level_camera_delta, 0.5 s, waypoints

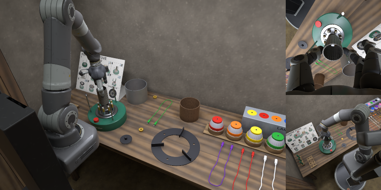R -310 737 1104, 0 100 1, -20 -1 98, 56, tips 0 -42 175, 30 95 176, 0 38 177, -30 94 176. Base. Camera 1764, -5 58 81, 100 8 0

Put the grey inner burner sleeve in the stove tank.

R502517498500500500485t500512498i500500500m500482496r500500500 B500500500
